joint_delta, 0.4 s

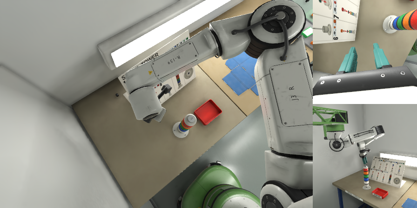R joints 44 104 -110 113 -92 76 141, 728 8 241, 5 -21 -98, -96 -29 1, 42. Torso joints 497. Base. Camera 602 138 860, 22 -25 -94, -70 -72 2

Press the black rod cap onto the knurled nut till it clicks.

R361458445342422505398489 B500500500
